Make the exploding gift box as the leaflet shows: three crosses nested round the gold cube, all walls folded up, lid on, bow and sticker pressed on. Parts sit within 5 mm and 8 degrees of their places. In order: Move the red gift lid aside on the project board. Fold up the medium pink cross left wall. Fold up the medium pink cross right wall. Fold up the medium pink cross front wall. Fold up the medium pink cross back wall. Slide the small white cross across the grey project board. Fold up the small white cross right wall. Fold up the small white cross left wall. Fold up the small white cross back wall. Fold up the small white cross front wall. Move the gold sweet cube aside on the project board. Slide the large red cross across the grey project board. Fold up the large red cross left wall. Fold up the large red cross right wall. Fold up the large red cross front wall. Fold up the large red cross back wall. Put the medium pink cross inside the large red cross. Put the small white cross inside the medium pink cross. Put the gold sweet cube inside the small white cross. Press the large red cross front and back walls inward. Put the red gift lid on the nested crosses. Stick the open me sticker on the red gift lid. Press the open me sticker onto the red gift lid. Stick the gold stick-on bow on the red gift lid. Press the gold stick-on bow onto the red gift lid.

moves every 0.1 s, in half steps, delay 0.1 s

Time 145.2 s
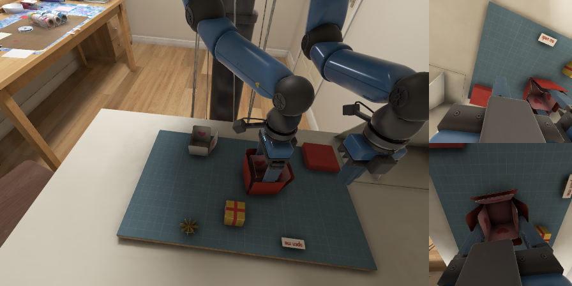C547 R543618339500600500506500400078e499546405 L585605323500600500400500494000e579558402

hold
hold
hold
R501500502
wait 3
R500476500
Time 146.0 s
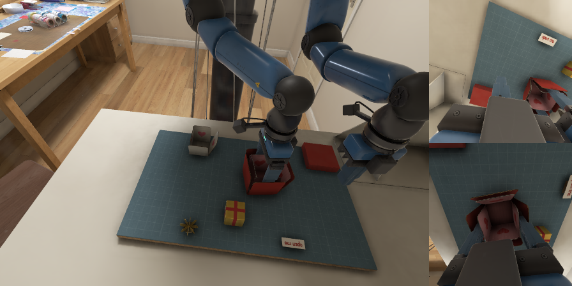C547 R543618339500600500506500400078e500546405 L585605323500600500400500494000e579558402

R500456500500500500462
R501468502
R499494503
R499520503
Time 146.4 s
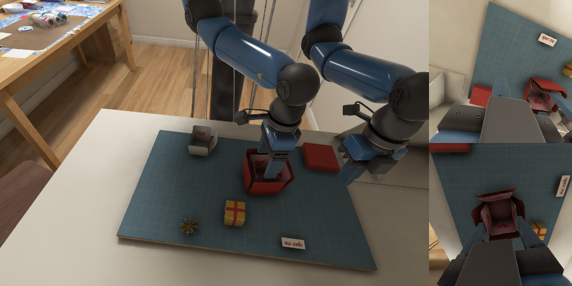C547 R543612339500600500506500400064e499547406 L585605323500600500400500494000e579558402

R500534500500500500519
R500524500
R500508500
hold
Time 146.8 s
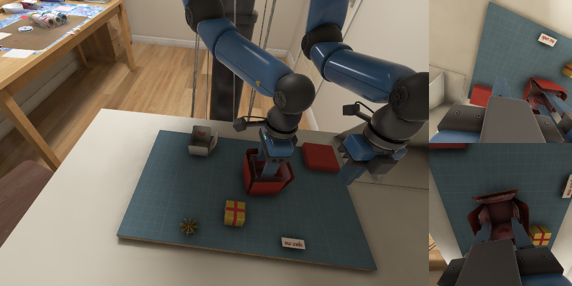C547 R543617339500600500506500400055e499547405 L585605323500600500400500494000e579558402

hold
hold
hold
hold
R500470500
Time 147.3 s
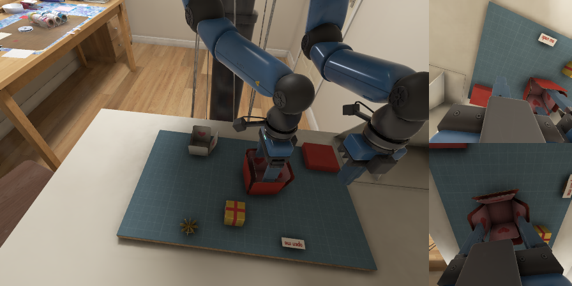C547 R543617339500600500506500400076e499547405 L585605323500600500400500494000e579558402

R495446503500500500518
R463462525500504500500
R428490548500508500500
R412502560500510500500
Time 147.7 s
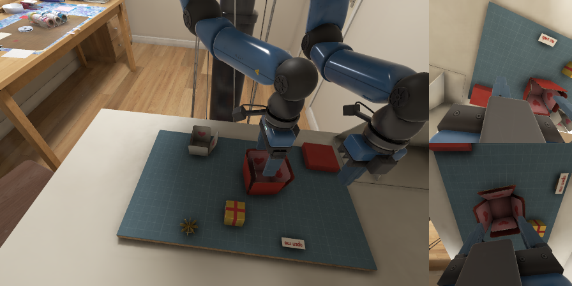C547 R540610341500600500505500400076e496550409 L585605323500600500400500494000e579558402

R408502562500512500500
R410504561501512502500
R411506558501510502500
R412508555501510502500
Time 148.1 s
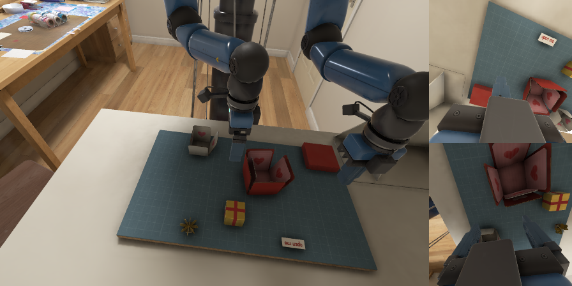C547 R520610354500600499496499400094e483560425 L585605323500600500400500494000e579558402

R413510554501510502500
R428510544
R450510530500502500500
R475506516
